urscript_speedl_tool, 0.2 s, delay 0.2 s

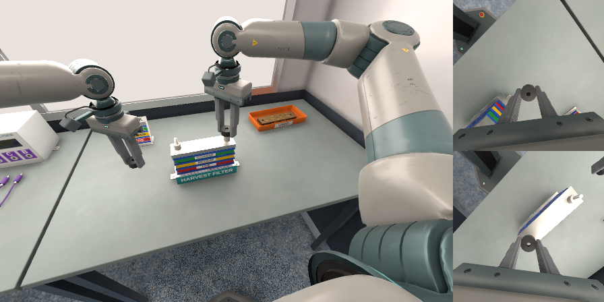R 2 345 464, 0 100 0, -80 0 60, 39. L -293 408 385, 0 100 0, -95 0 31, 38. Base. Head -26 43. Camera 519, 0 69 73, 100 0 0

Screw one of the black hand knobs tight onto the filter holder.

speedl(in_tool([0.002, 0.000, 0.000, 0.01, 0.00, 2.11]), a=5) # right
rq_move(198) # right
speedl(in_tool([-0.001, 0.003, -0.095, 0.01, 0.00, -1.90]), a=5) # left
rq_move(198) # left
set_base([0.000, 0.000, 0.00])
set_head([0.00, 0.00])
